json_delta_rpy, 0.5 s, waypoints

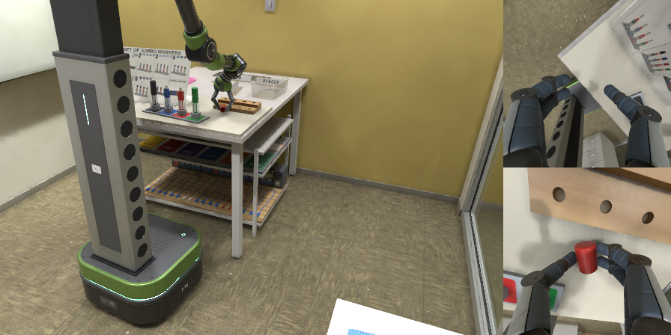R 547 -133 797, 0 0 -100, 39 -92 0, 24, tips 0 -22 145, 12 20 147, -12 20 146. L 330 456 962, 0 0 -100, 80 -60 0, 50, tips 0 34 146, 12 -33 147, -12 -33 147. Base. Camera -1124 -1146 1437, 80 40 -45, 46 -89 2

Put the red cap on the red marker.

{"right": {"position": {"x": 25.2, "y": 54.6, "z": 96.3}, "rotation": {"roll": 3.8, "pitch": 1.2, "yaw": 1.4}, "grip": 0.08, "thumb": {"thumb_x": 0.0, "thumb_y": 10.9, "thumb_z": -3.4}, "index": {"index_x": 0.0, "index_y": -10.9, "index_z": -3.2}, "middle": {"middle_x": 0.0, "middle_y": -8.8, "middle_z": -3.3}}, "left": {"position": {"x": 0.0, "y": 0.1, "z": -0.1}, "grip": 0.39, "thumb": {"thumb_x": 0.0, "thumb_y": 0.1, "thumb_z": 0.0}, "index": {"index_x": 0.0, "index_y": -0.1, "index_z": -0.1}, "middle": {"middle_x": 0.0, "middle_y": -0.1, "middle_z": -0.1}}, "base": {"forward": 0.0, "left": 0.1, "turn_left": 0.0}}
